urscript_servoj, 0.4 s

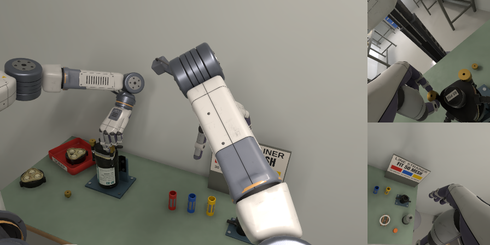R joints 104 53 -68 113 -101 98 -123, 514 -217 473, 0 0 -100, 100 0 0, 96, tips 15 -12 123, 21 106 124, 4 106 125, -13 107 122, -28 104 102. L joints 90 27 -104 55 123 -107 -137, 566 227 208, -1 -1 -100, 96 26 -1, 9, tips 17 -29 124, 16 -62 125, 7 -45 63, -10 -43 56, -22 -42 51. Torso joints 762. Camera 13 -544 875, 66 55 -52, 67 -74 6
servoj([1.8164, 0.9259, -1.1954, 1.9757, -1.7710, 1.7083, -2.1522]) # right
rq_move(0) # right
set_thumb([0.015, -0.012, 0.123]) # right
set_index([0.021, 0.106, 0.124]) # right
set_middle([0.004, 0.106, 0.125]) # right
set_ring([-0.013, 0.107, 0.122]) # right
set_little([-0.028, 0.104, 0.102]) # right
servoj([1.5769, 0.4782, -1.8080, 0.9521, 2.1552, -1.8707, -2.3896]) # left
rq_move(230) # left
set_thumb([0.017, -0.029, 0.124]) # left
set_index([0.016, -0.062, 0.125]) # left
set_middle([0.007, -0.045, 0.063]) # left
set_ring([-0.010, -0.043, 0.056]) # left
set_little([-0.022, -0.042, 0.051]) # left
set_torso([0.762])

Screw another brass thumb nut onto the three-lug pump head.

servoj([1.8131, 0.9302, -1.1958, 1.9814, -1.7723, 1.7050, -2.1502]) # right
servoj([1.5931, 0.7236, -1.7893, 1.2017, 2.3101, -1.4373, -1.6958]) # left
rq_move(223) # left
set_thumb([0.016, -0.029, 0.124]) # left
set_index([0.016, -0.064, 0.125]) # left
set_little([-0.021, -0.041, 0.051]) # left
set_torso([0.763])
